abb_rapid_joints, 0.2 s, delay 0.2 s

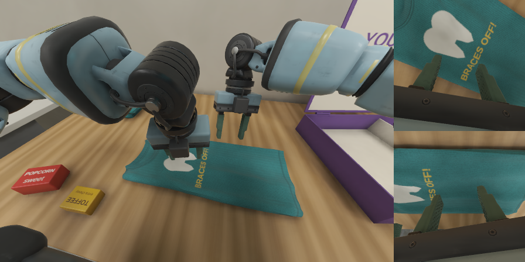R joints 144 6 -102 64 -54 99 43, 540 -20 91, -32 0 -95, 23 -97 -7, 56. L joints 144 31 -89 122 -84 91 106, 440 89 92, 22 1 -97, 24 -97 5, 56. Torso joints 252. Base. Head 12 42. Camera 242 18 359, 73 16 -67, 21 -98 0
T_ROB_R: MoveAbsJ [144.0,5.9,-102.2,63.9,-54.3,99.3,42.8], vmax, fine, tool0;
T_ROB_R: g_MoveTo 55.8;
T_ROB_L: MoveAbsJ [144.4,30.5,-88.7,122.5,-84.1,91.4,105.9], vmax, fine, tool0;
T_ROB_L: g_MoveTo 56.2;
Set_torso [252.4];
Set_base [0.0,0.0,0.0];
Set_head [12.1,42.0];

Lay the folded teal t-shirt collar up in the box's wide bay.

T_ROB_R: MoveAbsJ [142.3,0.0,-104.6,61.8,-52.1,95.6,56.7], vmax, fine, tool0;
T_ROB_L: MoveAbsJ [142.5,22.2,-91.6,123.2,-93.0,89.6,104.2], vmax, fine, tool0;
Set_base [0.0,0.1,0.0];
